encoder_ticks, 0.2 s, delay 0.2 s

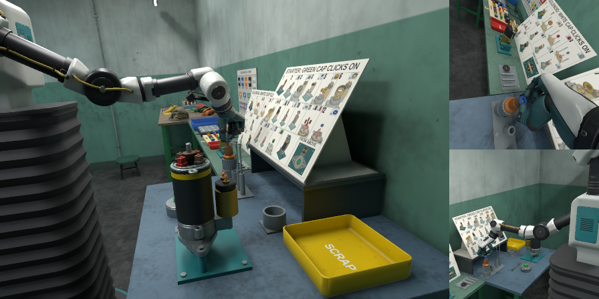R joints 52 -11 44 19 -70 -47, 649 -33 137, 0 0 -100, 61 79 0, 7, tips 18 31 106, 18 62 107, 6 45 65, -10 42 57, -21 41 52. Torso joints 446. Base. Camera 460 -960 361, 17 95 -25, 98 -20 -7
2635,1918,2548,2265,1257,1508,7,18,31,106,18,62,107,6,45,65,-10,42,57,-21,41,52,446,0,0,2048

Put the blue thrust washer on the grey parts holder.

2635,1918,2535,2267,1269,1503,0,17,34,105,19,58,106,6,45,65,-10,43,57,-21,41,53,446,0,0,2048
